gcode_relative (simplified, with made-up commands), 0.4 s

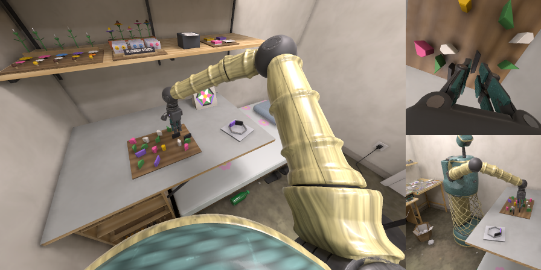R 797 35 83, 1 0 -100, 91 41 1, 19. Base. Head -10 44. Camera 131 -14 653, 71 -13 -70, -18 -98 0

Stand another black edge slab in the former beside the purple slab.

G91 G1 X-0.7 Y8.3 Z-5.9
